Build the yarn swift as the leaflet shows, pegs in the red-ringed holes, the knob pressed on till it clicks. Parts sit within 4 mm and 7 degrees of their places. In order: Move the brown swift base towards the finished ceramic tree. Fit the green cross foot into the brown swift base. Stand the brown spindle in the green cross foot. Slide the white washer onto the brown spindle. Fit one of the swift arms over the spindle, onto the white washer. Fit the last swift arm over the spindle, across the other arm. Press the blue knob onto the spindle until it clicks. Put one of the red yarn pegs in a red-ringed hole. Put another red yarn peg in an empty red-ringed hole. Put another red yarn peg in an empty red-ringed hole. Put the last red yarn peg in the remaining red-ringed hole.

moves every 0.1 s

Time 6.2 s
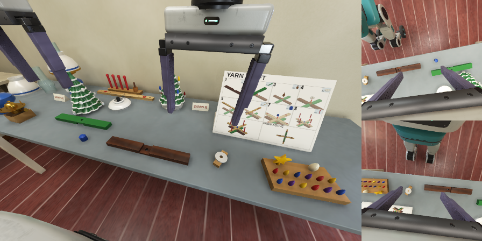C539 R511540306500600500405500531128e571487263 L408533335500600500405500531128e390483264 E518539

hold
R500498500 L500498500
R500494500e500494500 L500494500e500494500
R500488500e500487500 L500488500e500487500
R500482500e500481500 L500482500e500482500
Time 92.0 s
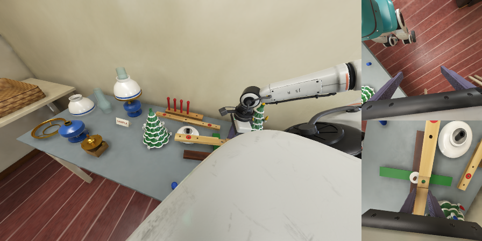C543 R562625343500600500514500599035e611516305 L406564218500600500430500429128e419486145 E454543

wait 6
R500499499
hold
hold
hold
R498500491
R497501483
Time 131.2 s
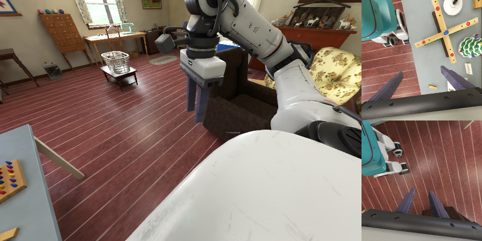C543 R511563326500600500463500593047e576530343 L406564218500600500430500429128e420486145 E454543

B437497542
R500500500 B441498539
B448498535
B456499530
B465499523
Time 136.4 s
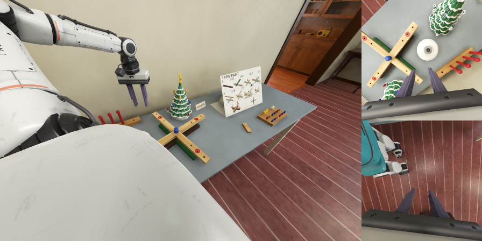C543 R591563208500600500597500525047e599530142 L446596385501600500400501498044e408504324 E552543

L457519520500484501500
L456519518500484501500
L454518516501484501500
L453518513501484500500
L453517510501485500500
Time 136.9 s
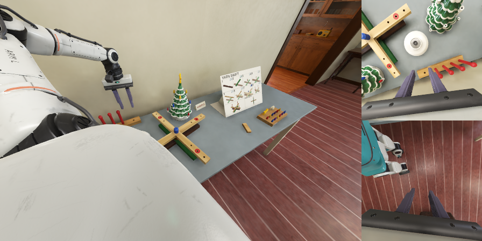C543 R591563208500600500597500525047e599530142 L421606393501600500405501468044e406509326 E552543

L456516507500486501500
L462514505500487501500
L470511503500490501500
L478507502501493501500
L489503501
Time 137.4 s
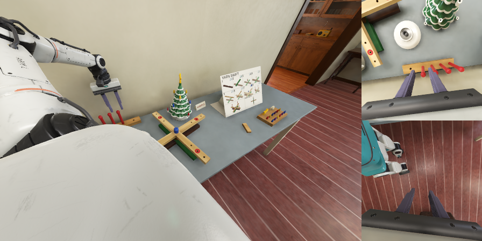C543 R591563208500600500597500525047e599530142 L404612395500600500413500451044e405514327 E552543

L497500500500499500500
L500500500
hold
hold
hold
L495505509
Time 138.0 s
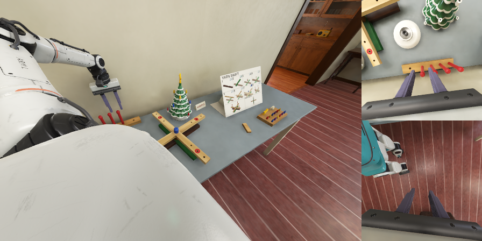C543 R591563208500600500597500525047e599530142 L404612396500600500413500450044e405514327 E552543

L491511516
L493523513
L497530506
L500527502
L500519500
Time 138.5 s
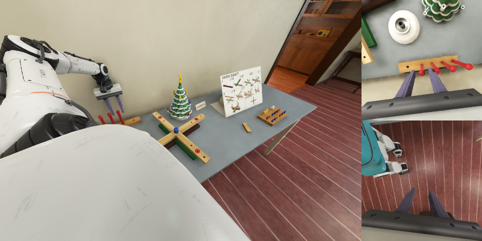C543 R591563208500600500597500525047e599530142 L401623400500600499413500450044e407525333 E552543

L500509500
L500503500
L500500500
L500500500500499500460
L500500500500499500460
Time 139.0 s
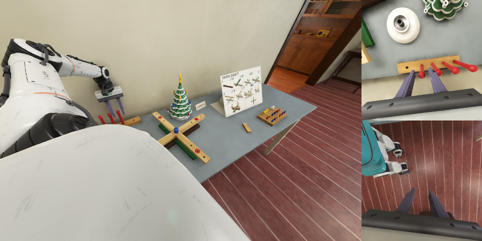C543 R591563208500600500597500525047e599530142 L401626401500600500413500450044e407526333 E552543

L500500500500500500460
L500500500500500500460
hold
hold
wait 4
L500487500
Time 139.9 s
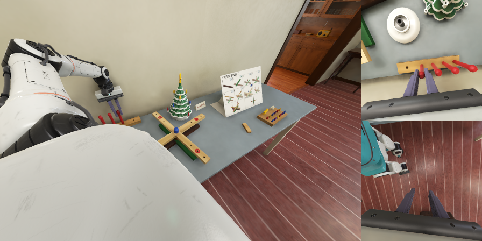C543 R591563208500600500597500525047e599530142 L401626401500600500414500450020e407526333 E552543

L503474500
L517468500500499500500e500480494
L534470500
L545478501500498500500
L550486502500497500500
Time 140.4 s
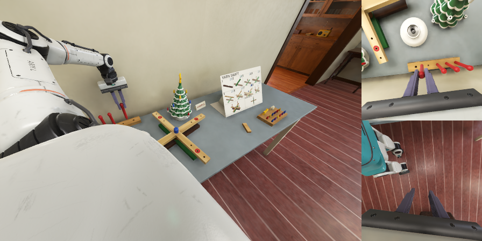C543 R591563208500600500597500525047e599530142 L411612401500600500414500449020e407517331 E552543

L552490502
L553492501499498499500
L554492502500498499500
L553492502500498499500
L549492501500498499500
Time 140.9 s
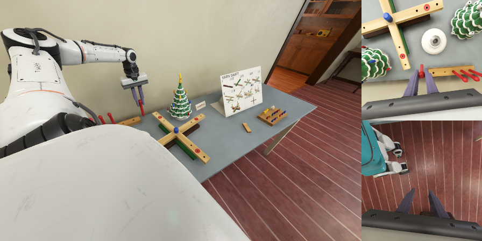C543 R591563208500600500597500525047e599530142 L443606402500600500417499445020e411522336 E552543

L545493501
L542494502500498500500e513569514
L540494502500497500500e525577515
L543492503e536557514
L547491502501499500500e542533516
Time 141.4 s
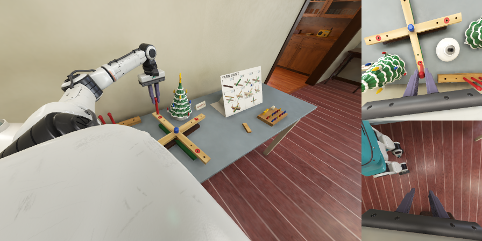C543 R591563208500600500597500525047e600530142 L466603402500600499419500441020e422552343 E552543

L552491502501498500500e544517516
L554491502500498500500e543503515
L554490502500498500500e543497513
L554490502501498499500e542494511
L553491502501498499500e544493509
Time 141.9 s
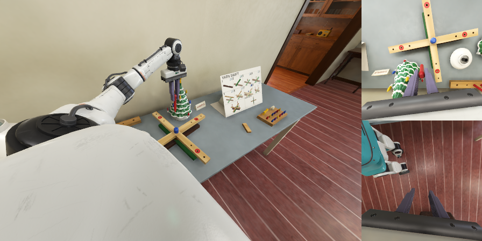C543 R591563208500600500597500525047e599530142 L494598403500600499421499438020e446555351 E552543

L553493502501498500500e546493505
L553496500500498500500
L547503497500498499500
L538511495501498499500
L525516494
